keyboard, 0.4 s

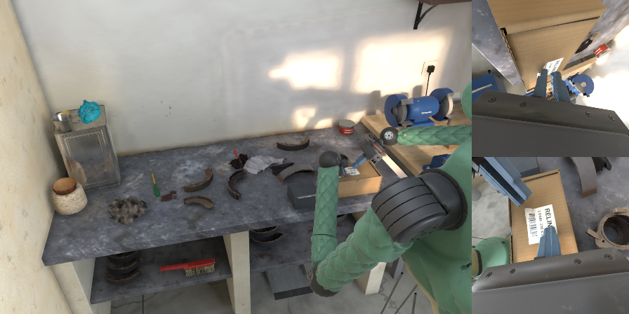R 534 1094 1493, -70 70 -10, -18 -4 98, 0. L 464 1075 1439, 50 66 57, -14 -58 80, 13. Base. Camera 1209, -2 57 82, 100 4 0

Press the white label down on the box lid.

L> a35 f8 w11
